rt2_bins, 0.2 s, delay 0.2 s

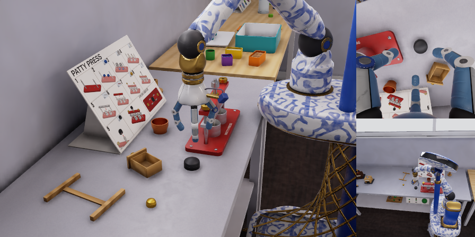R 357 433 118, -2 -1 -100, 68 74 -2, 74, tips 0 -45 146, 39 22 147, -39 22 146. Base. Camera 59 1421 669, 30 -84 -45, -95 -32 -3

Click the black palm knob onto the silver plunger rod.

0 128 128 115 128 128 127 121 128 128 128 128 128 128 128 128 128 128 128 128
